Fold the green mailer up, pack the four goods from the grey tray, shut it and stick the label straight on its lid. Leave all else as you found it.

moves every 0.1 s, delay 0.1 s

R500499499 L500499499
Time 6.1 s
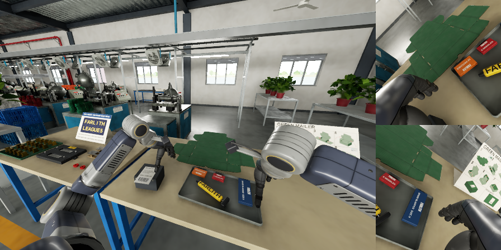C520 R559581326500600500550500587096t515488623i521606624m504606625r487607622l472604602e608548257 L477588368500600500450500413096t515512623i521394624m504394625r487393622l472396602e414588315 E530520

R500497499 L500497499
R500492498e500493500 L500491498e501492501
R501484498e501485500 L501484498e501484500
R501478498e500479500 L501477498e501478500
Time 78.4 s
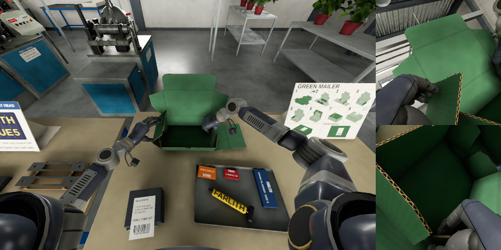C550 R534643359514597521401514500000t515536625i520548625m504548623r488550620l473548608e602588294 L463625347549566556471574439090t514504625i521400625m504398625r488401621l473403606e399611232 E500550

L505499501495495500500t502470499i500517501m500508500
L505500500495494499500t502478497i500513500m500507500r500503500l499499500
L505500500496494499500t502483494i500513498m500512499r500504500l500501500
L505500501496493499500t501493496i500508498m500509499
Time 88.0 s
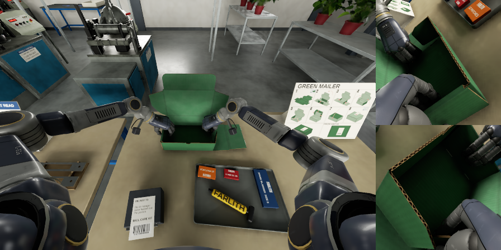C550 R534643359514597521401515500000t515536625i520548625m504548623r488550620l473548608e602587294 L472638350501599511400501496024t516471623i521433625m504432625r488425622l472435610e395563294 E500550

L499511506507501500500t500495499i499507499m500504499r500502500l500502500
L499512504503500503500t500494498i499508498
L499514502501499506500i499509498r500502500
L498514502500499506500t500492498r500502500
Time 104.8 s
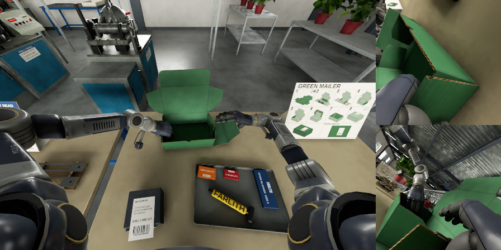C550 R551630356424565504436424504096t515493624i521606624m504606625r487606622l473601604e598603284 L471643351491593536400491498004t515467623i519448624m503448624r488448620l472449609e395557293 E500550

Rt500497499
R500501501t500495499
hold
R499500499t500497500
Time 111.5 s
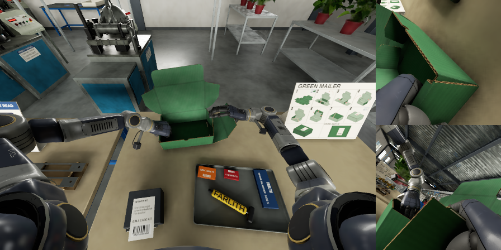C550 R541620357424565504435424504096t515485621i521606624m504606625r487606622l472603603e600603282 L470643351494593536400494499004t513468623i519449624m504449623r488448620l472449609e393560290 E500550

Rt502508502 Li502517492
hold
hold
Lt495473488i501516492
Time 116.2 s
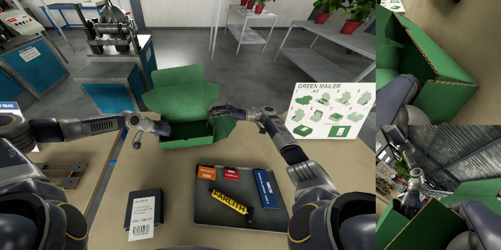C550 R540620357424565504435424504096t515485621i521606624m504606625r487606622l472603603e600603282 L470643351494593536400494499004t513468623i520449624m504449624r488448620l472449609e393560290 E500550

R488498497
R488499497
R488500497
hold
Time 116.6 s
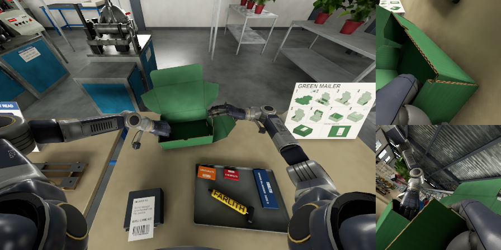C550 R540619357425566504434425504096t514484621i521606624m504606625r487606622l472603603e600603282 L469643351494593536400494500004t515468623i519449624m505450624r488448620l472449609e392560290 E500550

Rt504509503
hold
Rt504510503
hold
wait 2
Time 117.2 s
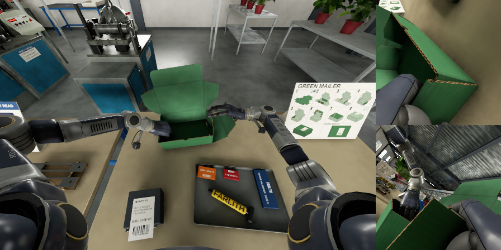C550 R539619357425566504434425504096t514482621i521606624m504606625r487606622l472603603e600603282 L469643351494593536400494500004t515468623i519449624m505450624r488448620l472449609e392560290 E500550

hold
hold
hold
Rt504510503
hold
Rt505511503
hold
hold
hold
Rt504509502
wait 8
Rt504510503
hold
hold
hold
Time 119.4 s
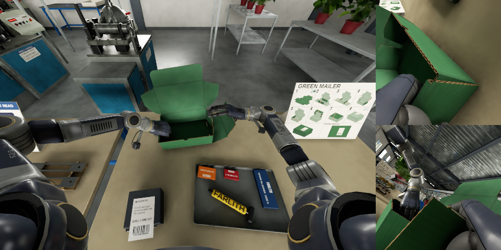C550 R539619357425566504434425504096t515483621i521606624m504606625r487606622l472603603e600603282 L469643351494593536400494500004t515468623i519449624m505450624r488448620l472449609e392560290 E500550

Rt504512503
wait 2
R493502497t504511503
R498505497
R504509497
R510511498500499502500t503511503
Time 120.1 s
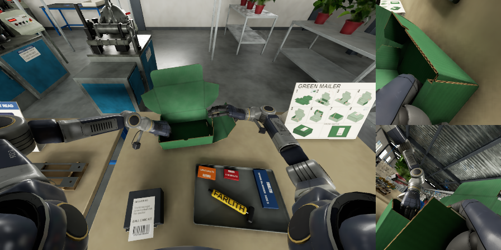C550 R540620357425566504434425503096t515485621i521606624m504606625r487606622l472603603e600603282 L470643351494593536400494500004t515468623i519449624m505450624r488448620l472449609e393560290 E500550

R513512499500499502500t502509502
R515511499500499501500t501510502i500496501m500497500r500498500l500498501
R516509499500498501500t500505501i500497501m500498500l500499500
R517506500t499504502i500498501m500495501r500495500l500498501
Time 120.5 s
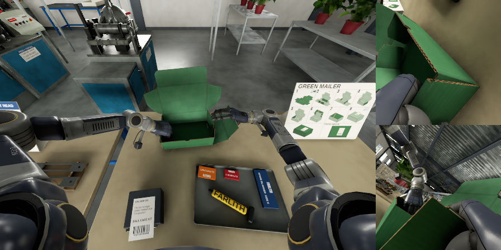C550 R545625356424564503436423502096t517493623i521605624m504605625r487606622l472603603e599603283 L470643351492593536400492499004t514468623i519449624m505449624r488448620l472449609e394558292 E500550

R515502500500499500500t499502501i500498501m500497501r500497500
R511496499500498499500t498503501i500498500m500499500r500500499l499500500
R508493498t498501500i500497500m500497500r500497500
R505493498500499498500i500498500m500501500r500496500l499500500
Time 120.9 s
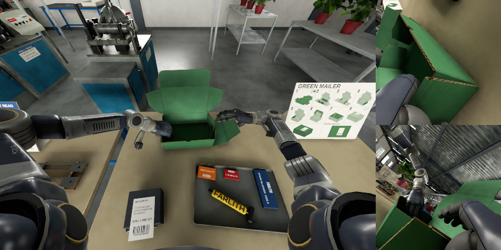C550 R552626356423564501436423500090t516496625i521601626m504601626r487602622l473598605e599601286 L470643351491593536400491498004t514468623i519449624m505449624r488448620l472449609e395557292 E500550

R502496498500498497500t500508501i500498501m500498500r500495500l499500500
R499499498499498497500t500521501i500492502m500496500
R498501499499499497500t501525501i500489502m500494500l500501500e503495502
R499502499500500496500t501528499i500487502m500493500
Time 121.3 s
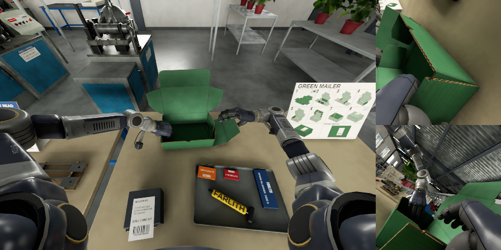C550 R553625356426567499433426499074t515508626i521595627m504598625r487597621l472596607e600599286 L470643351491593536400491498004t514468623i519449624m505449624r488448620l472449609e395557293 E500550

R499502499501500496500t501511500i500496501m500498500
R499502499500500497500t501508498i500495499m500490500r500494500l500496502
R499502499500500497500t500501498i500498498
R499502499500500497500t500495498i500499498r500492500l500494502
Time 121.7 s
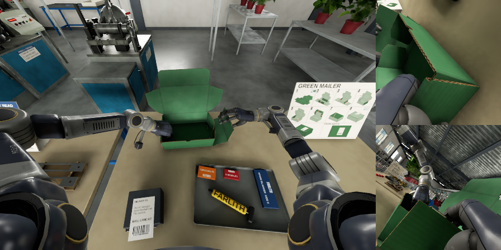C550 R553626356429571499429429499052t516523626i521586628m504592626r487596621l472596607e601598286 L470643351491593536400491498004t514468623i519449624m505449624r488448620l472449609e395557293 E500550

R499502499500500496500t499488500i500500499r500493500
R499502499500500496500t500493500i500506499r500499500l500497501
R500502499500500497500i500500499m500497500r500495500l500494501
R500502499500500497500t500499500i500498499m500496500r500495500l500493501
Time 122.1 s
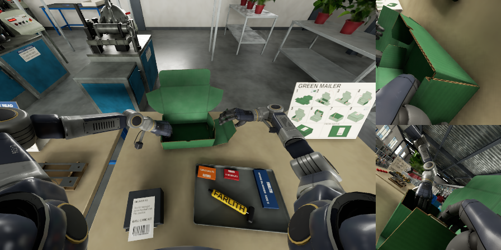C550 R553627356434575499425434499058t515513624i521587626m504585626r488588621l472590609e602597286 L471643351491593536400491498004t514468623i519449624m505449624r488448620l472449609e395557293 E500550

R499502499500500496500i500491500m500495500
R499501499501500496500i500495500m500495500r500495500l500497500
R500501499501500497500t500499500i500495500m500495500r500495500l500497500
R500502499500500497500t500501500i501500500m500499500r500493500l500495499
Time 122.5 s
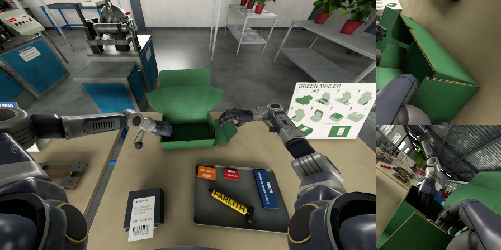C550 R553628356437578499422437499053t515512624i521580626m504580626r488582621l472583610e603597285 L471643351491593536400491498004t514468623i519449624m505449624r488448620l472449609e395557293 E500550

Rt501510499i500496499m500499499l500495500
R500500499500500499500t502522497i500491499m500497499l500497500
Rt503531493i500485498m500493498
Rt502521495i500490499m500495499 Lt506471488m500505497
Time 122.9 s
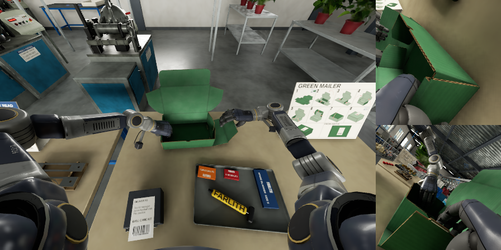C550 R554629356440580499420440499035t515524623i521573625m504576625r488575622l472577609e603596285 L470643351491593536400491498004t514468623i519449624m505449624r488448620l472449609e395557293 E500550

Rt499487502i500506501m500502501r500502500l500502500
Rt499481504
Rt499480503i500508501r500501500
Rt499488501
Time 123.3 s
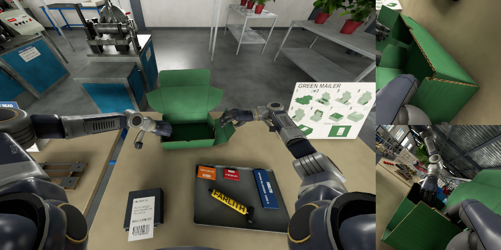C550 R554629356440580499420440499039t515521624i521574625m504575625r488576622l472578610e603596285 L470643351491593536400491498004t514467623i519449624m504449624r488448620l472449609e395557293 E500550

R499500499
Rt500499500
Rt500502500
Rt501504500
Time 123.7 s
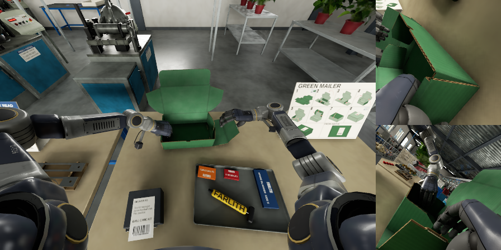C550 R553629356440580499420440499052t514509625i521576625m504576625r488576622l472579610e603597285 L470643351491593536400491498004t514467623i519449624m504449624r488448620l472449609e395557293 E500550

Rt501506499
Rt501507499
Rt501507499
Rt500506500
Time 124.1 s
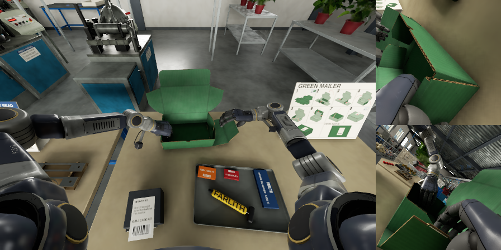C550 R553629356440580499420440499048t515513624i521576625m504576625r488576622l472579610e603597285 L470643351491593536400491498004t514467623i519449624m504449624r488448620l472449609e395557293 E500550

Rt500505500
Rt500504500
hold
R499500499500500498500t500501500r500496500l500496500
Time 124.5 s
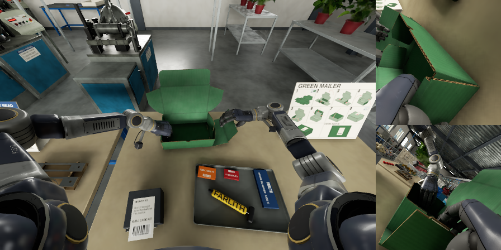C550 R553629356440580499420440499044t515517624i521576625m504576625r488576622l472579610e603597285 L470643351491593536400491498004t514467623i519449624m504449624r488448620l472449609e395557293 E500550

R498501497500501491500t501507500i500497500m500498500r500494500l500494500
R496502495500501485500t501514498i500493499m500496499
R495502496500501482500t502524495i500488498m500494499e510489497
R494503498500500482500t503527491i500487497m500493498e508485502
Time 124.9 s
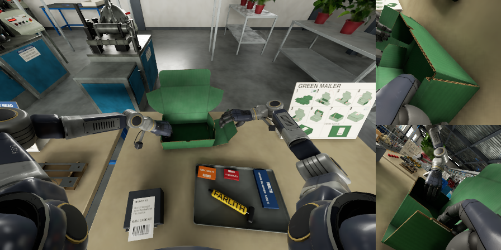C550 R553630355450587500413450499036t515522624i521573625m504574625r488571622l472573609e605595283 L470643351491593536400491498004t514467623i519449624m504449624r488448620l472449609e395557293 E500550

R492503498501500482500t502517494i500493498m500496498e506485505
R490504498500500482500t500488503i500506502m500501501r500501500
R490504499500500482500t500484504i500509503m500502502
R491504499500500482500t500484504
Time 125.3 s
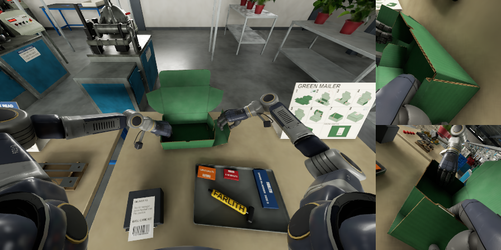C550 R552632354476597500403476500018t515533621i521563623m504569623r488571621l472573609e609589284 L470643351491593536400490498004t514467623i519449624m504449624r488448620l472449609e394557293 E500550

R492503499500500482500t501491502
R493503499500500483500t501495500i500503500m500502500r500502500l500502500e497481515
R493503499500500485500e496482514
R493503499500500488500t500498499i500504500m500505500r500504500l500505500
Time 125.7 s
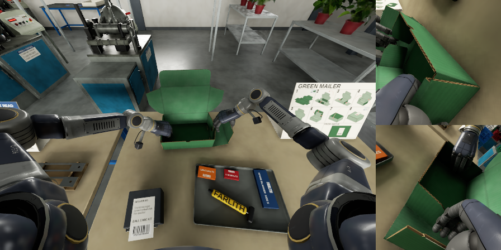C550 R550633354503600500400503499040t515515625i521571625m504571625r488572622l472573610e608582290 L470643351491593536400491498004t514467623i519449624m504449624r488448620l472449609e395557293 E500550

R493502499i500503500
R494501499500500498500t500498500i500505500m500505500r500505500l500505500
R494500499r500504500
R494500499i500503500r500504500
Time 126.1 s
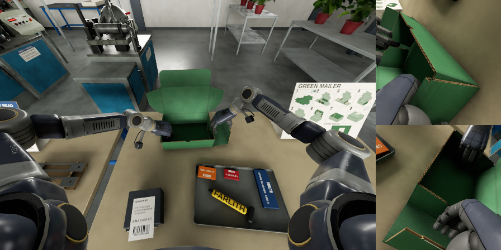C550 R548634354514599500401514499049t515512625i521575625m504576625r488576622l472578610e607578293 L470643351491593536400491498004t514467623i519449624m504449624r488448620l472449609e395557293 E500550

R495500500t500503500m500501500r500502500
R496498500t500503500i500499500m500499500r500497500l500497500
R496495499t500510500i500496500m500498500r500493500l500494500
R494492499t500517498i500493499m500496499
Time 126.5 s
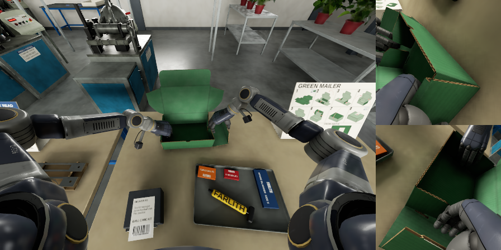C550 R546634354514599500401514499054t515509625i521578625m504578625r488579622l472580610e606578294 L470643351491593536400491498004t514467623i519449624m504449624r488448620l472449609e395557293 E500550

R493490499t501522497i500491499m500496499
R492489499t501517497i500495499
R490489499500500502500t500511499i500497500m500496500r500496500l500496500
R489490498500500503500t500503500i500501500m500498500r500495500l500495500
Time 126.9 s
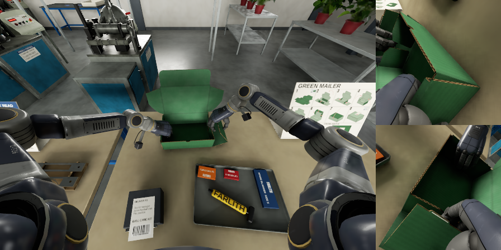C550 R543630354514599500401514500034t516521623i521568624m504573624r488572622l472574610e605577295 L470643351491593536400491498004t514467623i519449624m504449624r488448620l472449609e395557293 E500550

R489489498500500505500
R490489499500500506500t500501500i500502501e500499500
R494494499t500501500i500502501m500501501
Rt500501500
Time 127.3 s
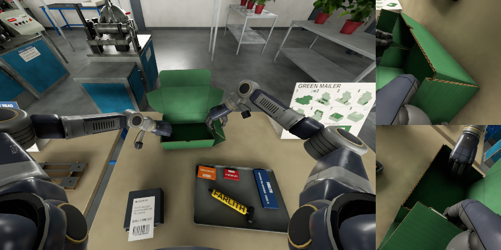C550 R539626354508600500400508500037t516519624i521569625m504571624r488567621l472570610e605576295 L470643351491593536400491498004t514467623i519449624m504449624r488448620l472449609e395557293 E500550

R499500499500500501500i500502500
Rt500501500
hold
hold
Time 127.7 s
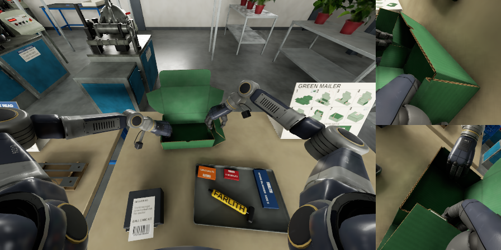C550 R539626354507600500400507500041t515516624i521571625m504572625r488567622l472570610e606576295 L470643351491593536400491498004t514467623i519449624m504449624r488448620l472449609e395557293 E500550

Rt500502500
R498498499500500502500i500501500m500501500r500501500
R493494498500499506500t500501500i500503500m500503500r500504500l500504500
R489489497500499510500t500501500i500506500m500505500r500509500l500509500
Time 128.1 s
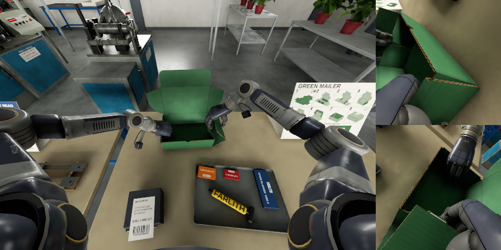C550 R539625354506600500400506500043t515514625i521572625m504572625r488567622l472570610e606577295 L470643351491593536400491498004t514467623i519449624m504449624r488448620l472449609e395557293 E500550

R487487497500499512500t500497500i500511500m500510500r500512500l501512500
R487488498500500514500t501500500i500506500m500505500r500510500l500509499
R488489498500500515500t501496500i500508500m500508500r500511500l501508500
R489489499500500516500i500504500m500504500r500506500l500506500
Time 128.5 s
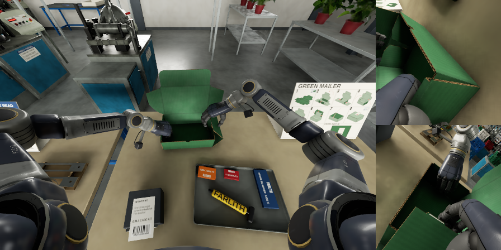C550 R532620353486599500401486499056t515510625i521581625m504581625r488580622l473582609e605583292 L470643351491593536400491498004t514467623i519449624m504449624r488448620l472449609e395557293 E500550

R490490499500500516500t501496499i500506500m500506500r500506500e497516494
R490492499499500516500l500502500e496516494
R491493498499500517500l500502500e495518493
R494494498500500517500l500502499
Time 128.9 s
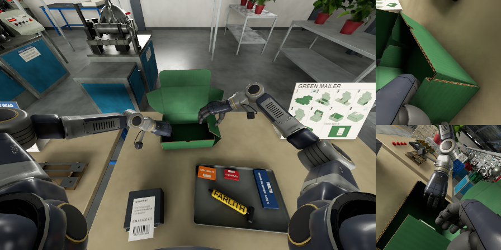C550 R527615352463593499407463499069t515504624i521587625m504587625r488588622l473588609e604590289 L470643351491593536400491498004t514467623i519449624m504449624r488448620l472449609e395557293 E500550

R499495499500500517500
R502496499500500518500t500502501
R505497499500500519500
R506498499500500519500t499504501i500499500m500499500r500499500l499504499
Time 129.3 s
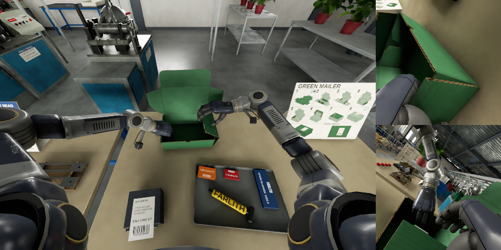C550 R526613352443582499418443499068t516504624i521588625m504588625r488588622l473586610e602597286 L470643351491593536400491498004t514467623i519449624m504449624r488448620l472449609e395557293 E500550

R507499500500500518500e491515494
R507500500500500517500t499505500i500496500m500496500r500497500l499500499e491512496
R506501499499500514500t500504500i500497500m500499500e491511497
R504502499499500510500t500512499i500493500m500496499r500495500l500495500e493508499
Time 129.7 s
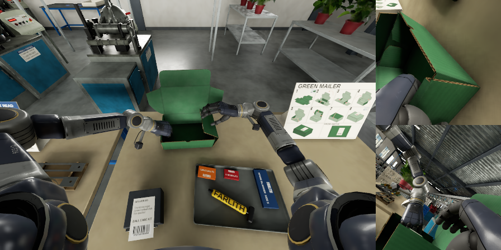C550 R528612352423564500436423499063t515508625i521586625m504586625r488587622l473589609e598605282 L470643351491593536400491498004t514467623i519449624m504449624r488448620l472449609e395557293 E500550

R502502499500500505500t501523497i500487499m500493499
R501502499t502522497i500487499m500492499r500495500l500495500
R501502499500500499500t502520495i500487498m500490499l500497500
R501502500500500498500t499489502i500503501m500497501r500496500l500496500
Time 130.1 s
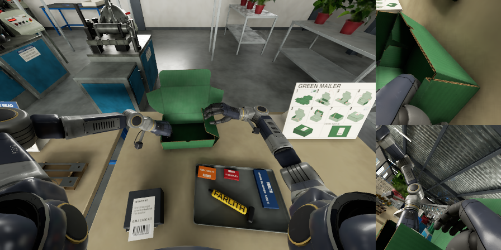C550 R529612352417556499444417499033t516528623i521573625m504579624r488581622l473583609e597607281 L470643351491593536400491498004t514467623i519449624m504449624r488448620l472449609e395557293 E500550

R501502500500500497500t498482503r500497500l500497500
R500502499500500495500t498481504i500504501m500499501r500495500l500495500 Lt507472488i501514493
R500502499500500494500t499489501
R500503499500500493500t500500501i500496500m500496500r500496500l500496500
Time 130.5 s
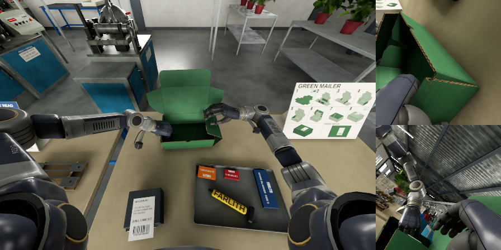C550 R530613352421561499439421499041t515519624i521574625m504575625r488576622l473577609e598606282 L471643351491593537400491498004t516468624i522449624m504449624r488448620l472449609e395557293 E500550

R499503499500500492500t500505500i500498500m500499500r500496500l500497500
R499502499500500491500t501514498i500495499m500498499r500496500l500497500
R498501499501500491500t502523494i500490498m500495498l500498500 Lt503471488i496515493
R498501499500500492500t502522494i500489498m500494499
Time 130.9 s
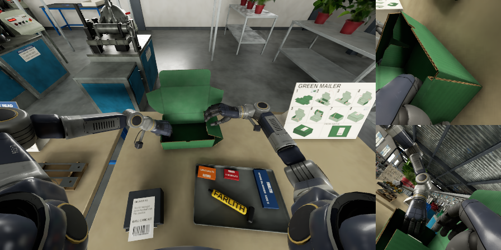C550 R530615352428569499431428499033t515524624i521571625m504572625r488572622l473574609e599604282 L471643351491593537400491498004t517468624i524449624m504449623r488448620l472449609e395557292 E500550

R499500499500500495500t501512497
Rt498481505i500507502m500502502 Lt506472488i500514493
Rt497473506i500509502m500503501
Rt498473505
